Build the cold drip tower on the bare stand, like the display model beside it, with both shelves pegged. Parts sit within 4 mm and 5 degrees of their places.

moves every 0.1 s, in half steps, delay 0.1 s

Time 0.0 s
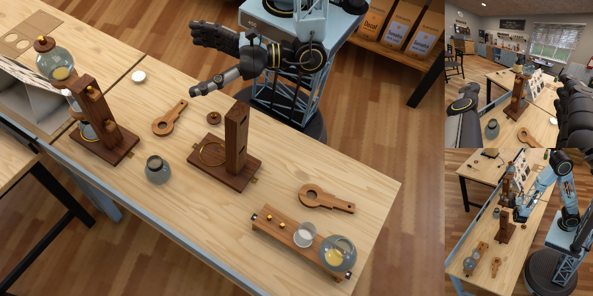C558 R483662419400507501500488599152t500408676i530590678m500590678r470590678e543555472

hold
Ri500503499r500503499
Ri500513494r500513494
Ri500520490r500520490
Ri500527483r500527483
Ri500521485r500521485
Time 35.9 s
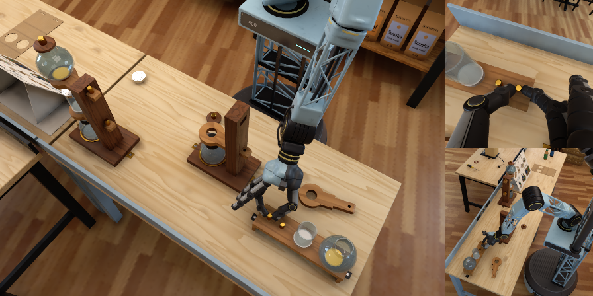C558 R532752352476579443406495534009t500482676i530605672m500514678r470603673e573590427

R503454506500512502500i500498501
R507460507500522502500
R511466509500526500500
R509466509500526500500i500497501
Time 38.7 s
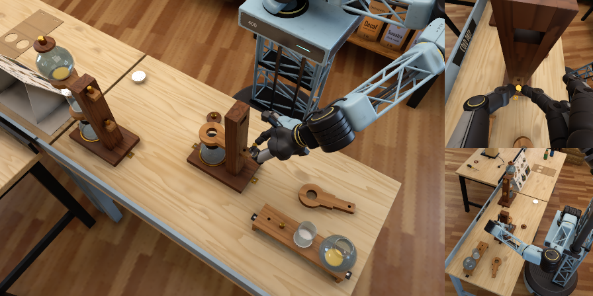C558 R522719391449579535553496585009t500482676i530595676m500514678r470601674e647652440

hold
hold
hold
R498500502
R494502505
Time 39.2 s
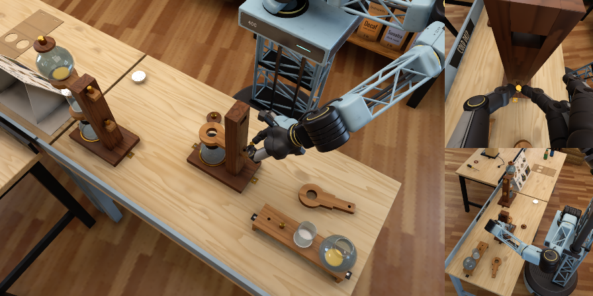C558 R521720392449578536553496585009t500482676i530595676m500514678r470601674e646653439

R492502505502498502500
R490504505502496502500
R493504507502496502500
R491504509500496502500
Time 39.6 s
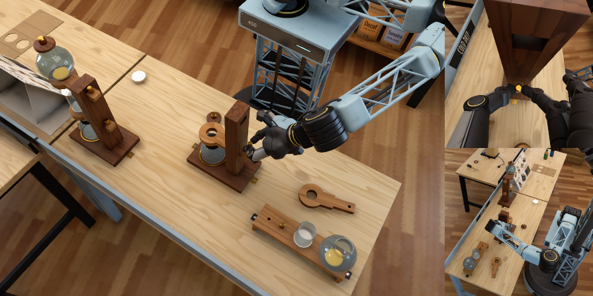C558 R520721392448578536552496585009t500482676i530595676m500514678r470601674e646653439

R491502507
R493502507500498502500
R493504507502498502500
R493506507502496502500
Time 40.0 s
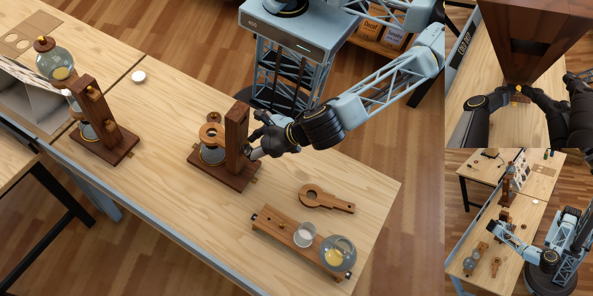C558 R518721394447577535550496586009t500482676i530595676m500514678r470601674e647654439

R492506505
R494506503
R496508502
R498510502
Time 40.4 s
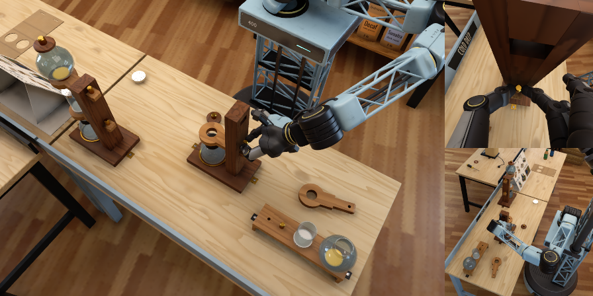C558 R517723395445576535549496587009t500482676i530595676m500514678r470601674e647655439

R500512502
R500512500
R500512500
R500510500
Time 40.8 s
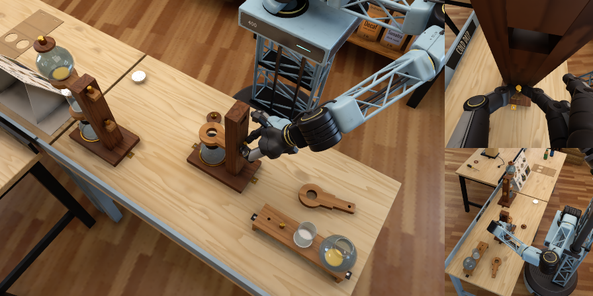C558 R517725395445576535549496587009t500482676i530595676m500514678r470601674e647656439

R500510500
R498510500
R498510500
R498510502
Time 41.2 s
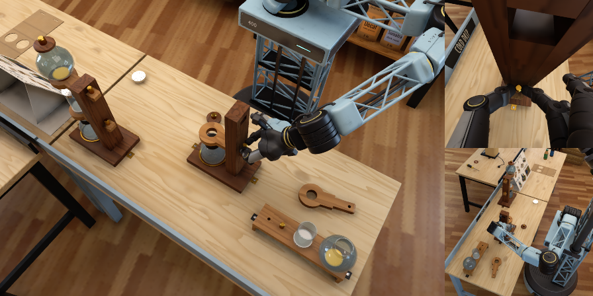C558 R517728395445576535549496587009t500482676i530595676m500514678r470601674e647657439

R500510502
R500512500
R498510500
R498506500
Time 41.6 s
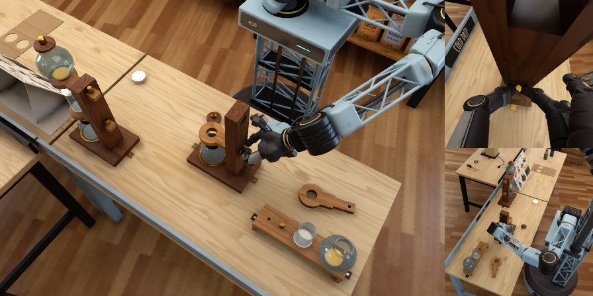C558 R517730395445576535549496587009t500482676i530595676m500514678r470601674e647658438

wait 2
Rt500505498m500493498
R500500502t500501500m500498500
Rt500499500m500501500
R498500502
R498498500t500499500m500501500
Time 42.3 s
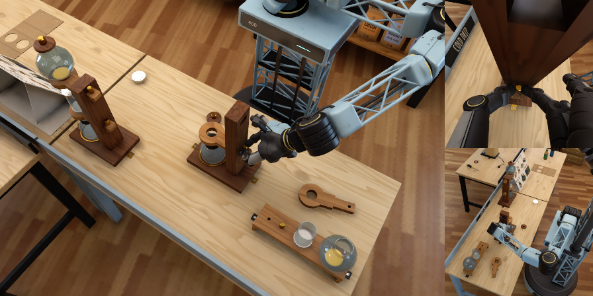C558 R517730395445576535549496587011t500481676i530595676m500515678r470601674e647658439

R502494498t500499500m500501500
R517490490t500496500m500504500
R534486481500496500500t500493500i500512494m500509500r500510494
R546482473498480496500t500490500i500520489m500511500r500514491
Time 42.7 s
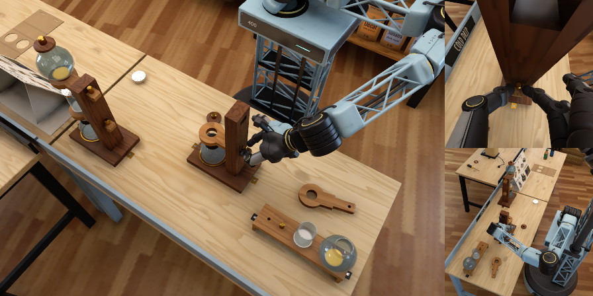C558 R519729394445576534549496587016t500478676i530595676m500518678r470601674e647658439

R549480471495462492500t500489500i500520488m500512500r500513491e535458553
R547482469495450488500t500488500i500516489m500511500r500512491
R545488468497446488500t500488500i500511491m500511500r500511491
R541494468497444488500t500488500i500507494m500511500r500508493
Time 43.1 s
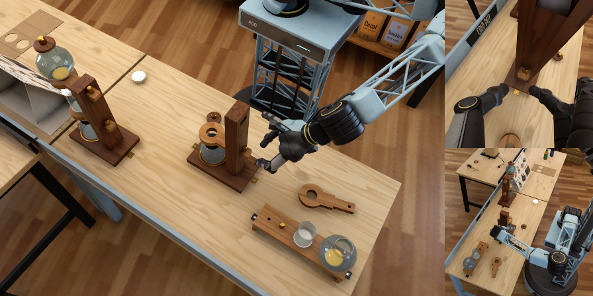C558 R529725387443580516522496597043t500466676i530620662m500532678r470618663e654650449

R539496470497444488500t500488500i500503497m500512500r500505496
R535498466499444490500t500488500i500505496m500512500
R531502463501442492500m500509500r500501499e478408524
R526504461499442494500i500503497e465406515
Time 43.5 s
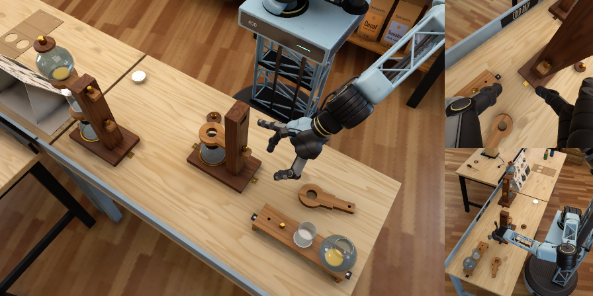C558 R537725379447585493481496598071t500452676i530623658m500546678r470625657e654631458

R522504462500444496500e448394507
R517504464498450498500e436394500
R513504467498454500500
R511504473498460500500
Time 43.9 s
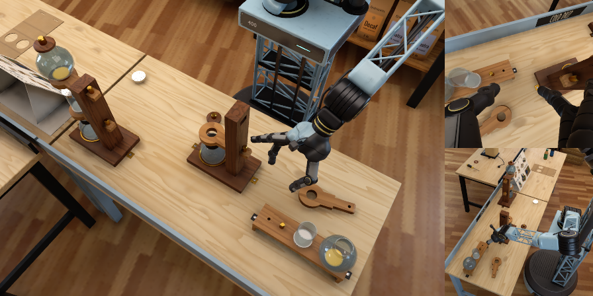C558 R541726371456586474444496583077t500449676i530625657m500549678r470624657e644610459

R510504477498466500500
R506504481496472500500e427430489
R506502483496476500500e420434488
R507504485498476502500e396424484
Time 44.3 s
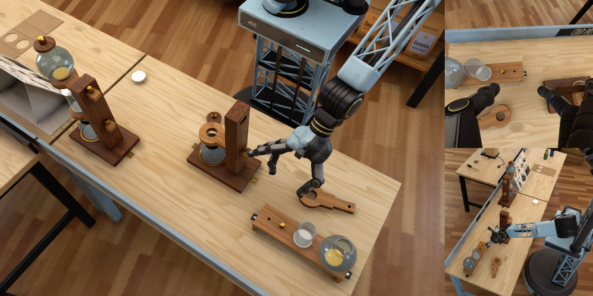C558 R543728366462585463426497567077t500449676i530625657m500549678r470624657e629594457

R503504486498480502500e379424479
R503502490498484500500e380434483
R505500491498488500500e386444487
R503500492498488500500e392456486
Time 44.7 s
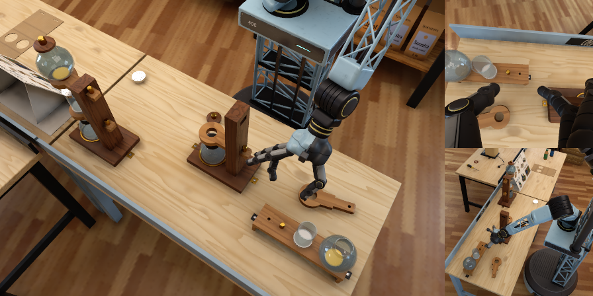C558 R545728363467584457418496557077t500449676i530625657m500549678r470624657e607580453

R501500492498488500500e396462486
R501498488496486498500e413474490
R505498489496486498500e431482493
R505500491498488500500e443488491
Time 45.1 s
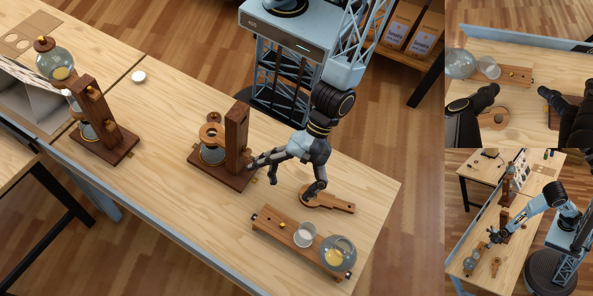C558 R545728361470583452413497549077t500449676i530625657m500549678r470624657e588573451

R503500492498488500500e449490491
R503504488496484500500e443494489
R504504483494478501500e432496486
R504504480492474503500e430498485
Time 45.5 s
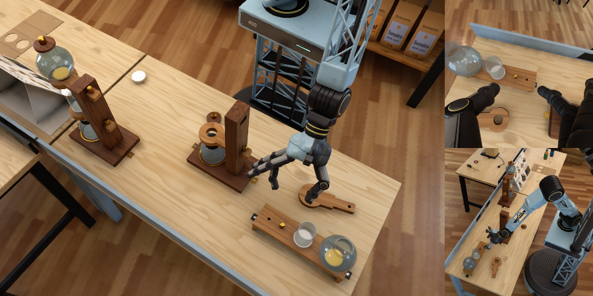C558 R546729358475581448408497539077t500449676i530625657m500549678r470625657e578571449

R506502479492472503500e436500486
R508504477492472501500e438504484
R508504475490468499500e436506482
R507506473488466499500e434512478
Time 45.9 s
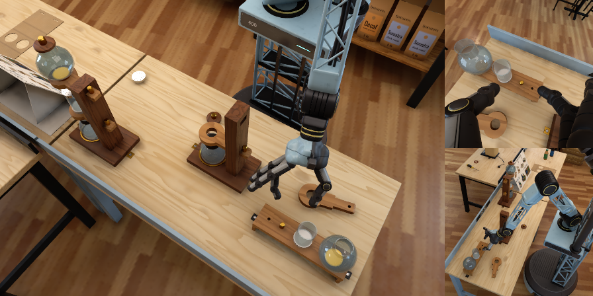C558 R548730353485578439402497520077t500449676i530625657m500549678r470625657e565571446

R507508471488464499500e429516475
R507510469486462499500e421522473
R507510467484460498500e411526472
R509508465484460498500e403532473
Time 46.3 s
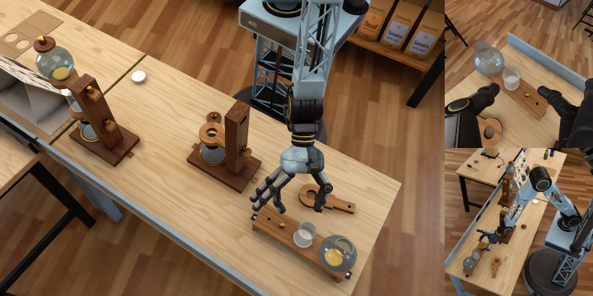C558 R551731347502572430400497494077t500449676i530625657m500549678r470625657e552574441

R508508463483460496500e401536473
R507510467487466495500
R503508474489474495500
R502504484494482497500
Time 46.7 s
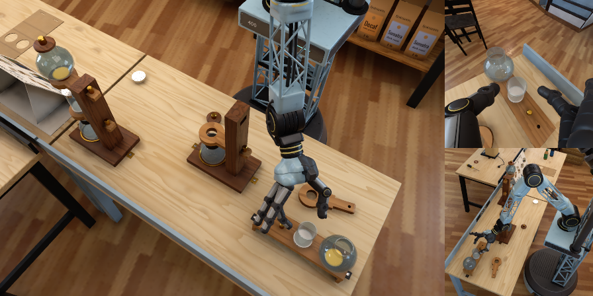C558 R553732339522564427405497469077t500449676i530625657m500549678r470625657e535581435

hold
hold
hold
hold
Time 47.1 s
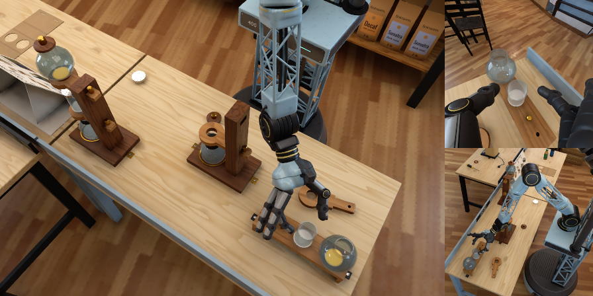C558 R553733338527563427407498464077t500449676i530625657m500549678r470625657e528583434

R503518492t500501500m500499500
R507534485t500504500m500496500
R508546483t500505500m500495500
R505546489t500501500m500499500
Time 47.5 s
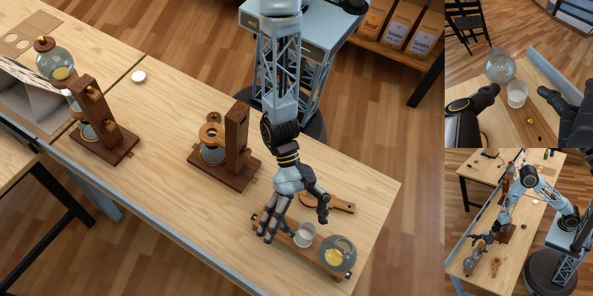C558 R554737336527563427407498464073t500451676i530625657m500547678r470625657e528586431

R502540496t500504499i500498502m500494499r500498502
R500530498t500501500i500500501m500499500r500501500
R500516500t500502500m500497500r500500501
Rm500500501r500500499
